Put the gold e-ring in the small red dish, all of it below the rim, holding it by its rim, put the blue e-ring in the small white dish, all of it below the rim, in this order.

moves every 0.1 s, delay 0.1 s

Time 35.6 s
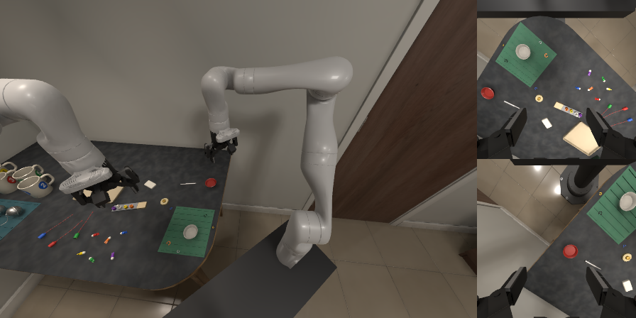C544 R485625376500600500417500444085e562539363 L408612317500600500417500444085e400524239

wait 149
R500502497500503500460
R500504494500508500460
R499507490501514501460
R499510485502520501500
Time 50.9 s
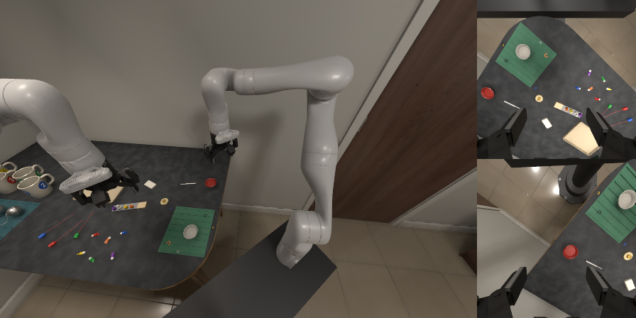C544 R484626374500600500412500452084e562537360 L408612317500600500417500444085e400524239

R499514478502527501460e491475463
R499517475503531501460e483468447
R499515475503530501460e480473447
R499513477502528501460e481480455
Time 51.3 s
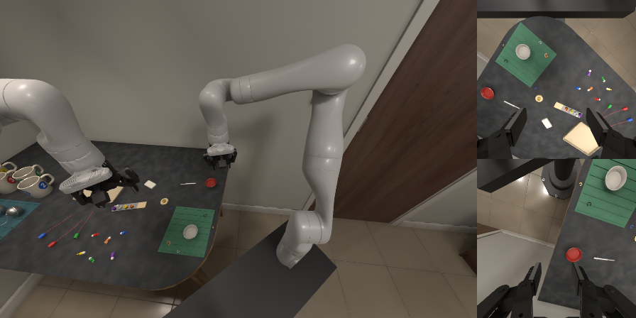C544 R484633364501600504400501492035e555526341 L408612317500600500417500444085e400524240

R499513478502527501471e482486463
R499512480502524500500e483490470
R499511481502522500500e485493476
R498511481502522500500e486495480
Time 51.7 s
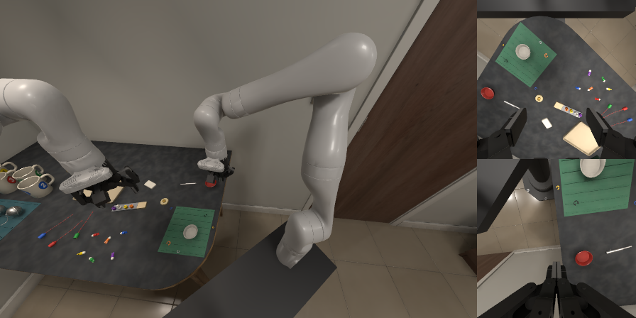C544 R483639355503600507405501532000e546522328 L408612317500600500417500444085e400524240

R498511481502521500500e486497483
R498511481501521500500e486498486
R498511481501521500500e486499488
R498511481502520499500e486500490
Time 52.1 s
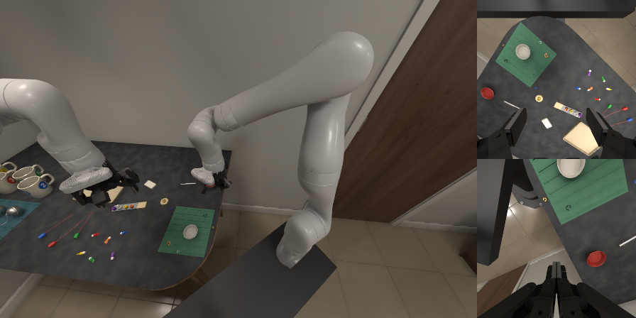C544 R482644346506600507422500562000e540521322 L408612317500600500417500444085e400524240

R498511481501520499500e484500490
R498511481501521499500e484501490
R498512481501522499500e483501491
R498513480501522499500e482502490
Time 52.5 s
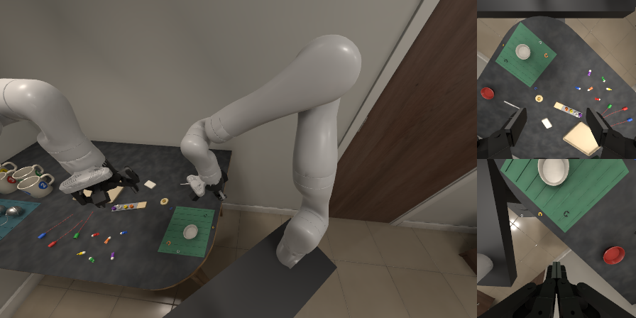C544 R481649338510599507446500584000e532521318 L408612317500600500417500444085e400524240

R498513480501522498500e481503489
R497514478501524498500e479504488
R496517477500527498500e477505487
R496519478500527498500e475506487
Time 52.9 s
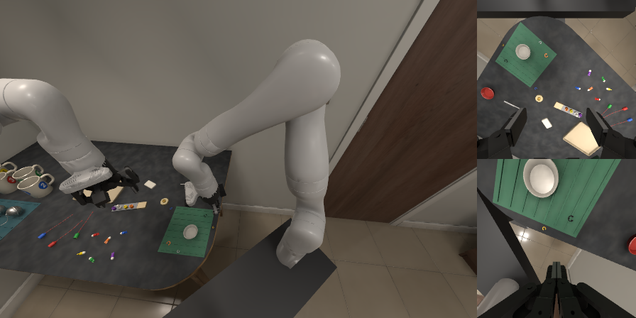C544 R480656328515599503480500598000e523523313 L408612317500600500417500444085e400524240

R497524481500527498500e474508493
R498526486500525498500
R499524493500520499500
R499519497500513500500
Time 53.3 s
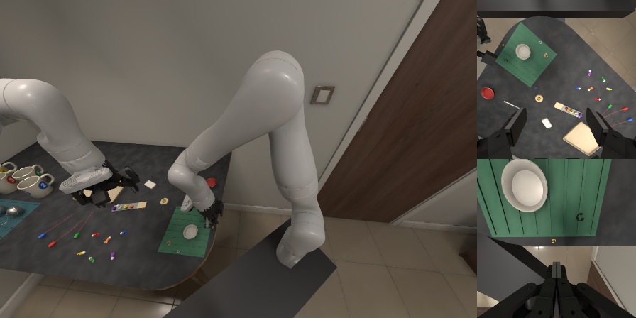C544 R479666321519598496520500598000e511527312 L408613317500600500417500444085e400524240

R500513499500506500500
R500507500500502500500
hold
hold
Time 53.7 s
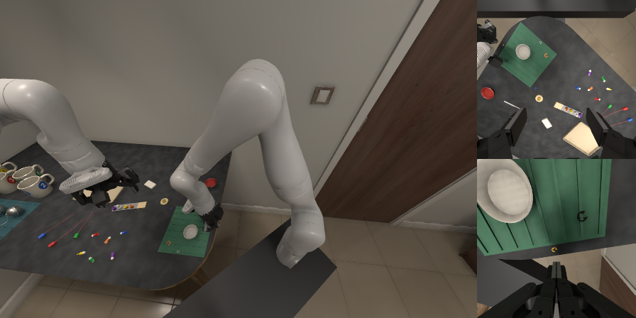C544 R479671321519598495529499596000e508529313 L408612317500600500417500444085e400524239

R500500500
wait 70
R500501500
R499504499500499500500
R499506499
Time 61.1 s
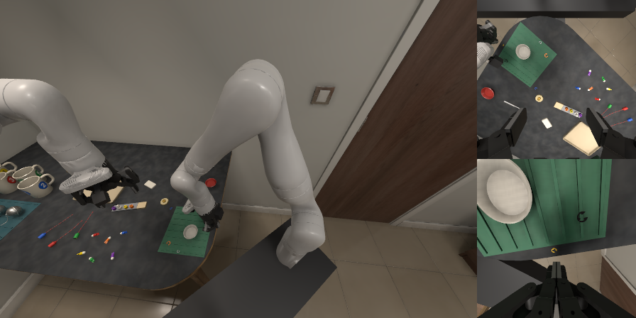C544 R479672321518598495529500596000e507529313 L408612317500600500417500444085e400524239

R498505499500498500500
R499505500
R499505500
R501504500
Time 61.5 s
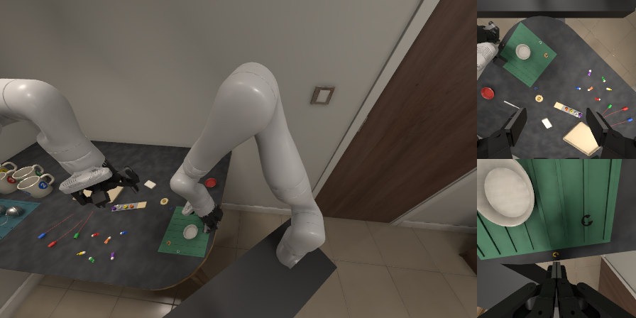C544 R478674320519598495527500596000e505530313 L408612317500600500417500444085e400524239

R500503500
R500503500
R500500500
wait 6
R498500501
R496501502
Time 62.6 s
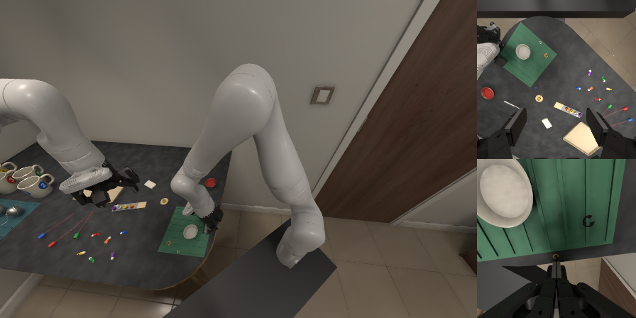C544 R478675320519598495527500596000e505530313 L408612317500600500417500444085e400524239

R496501502499498500500
R496501502499494500500
R496501502500490500500
R495501502501488501500
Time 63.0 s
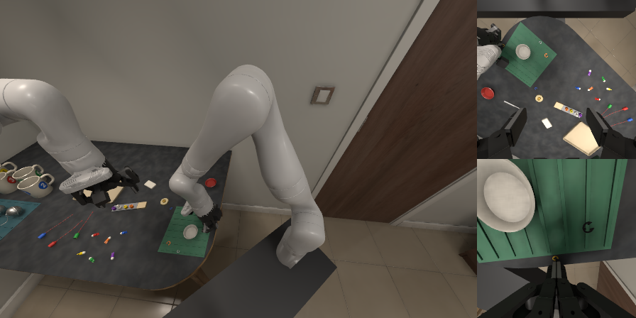C544 R476675321519598495521500598000e504531314 L408612317500600500417500444085e400524239

R497501499500492501500
R497501497
R497501495500499500500
R496501495
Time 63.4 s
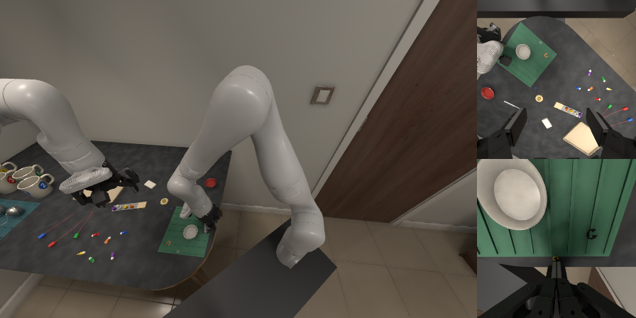C544 R476675321519598498512500599000e503531314 L408612317500600500417500444085e400524239

R497501497
hold
hold
hold
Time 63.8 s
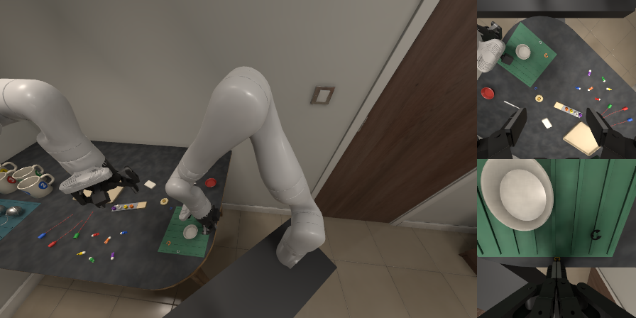C544 R476675320520598498511500599000e503531313 L408612317500600500417500444085e400524239

hold
hold
hold
R497501500
R497500500
